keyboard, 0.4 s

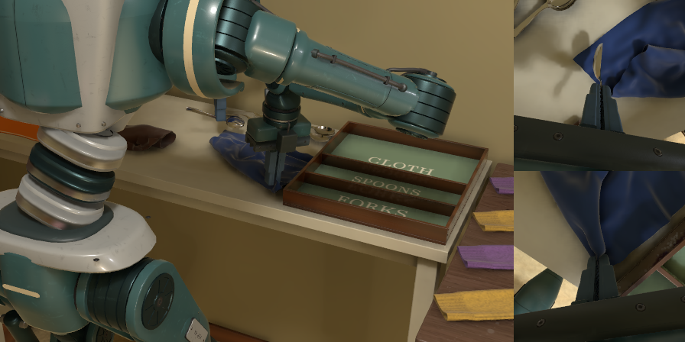R 37 693 1296, -9 100 4, 91 6 42, 3. L -71 657 1509, -1 100 0, 25 0 -97, 2. Base. Camera 719, 0 46 89, 100 -1 0

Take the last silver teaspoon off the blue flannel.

R> x3 L> a11 w13 k1 e4 l2 x2
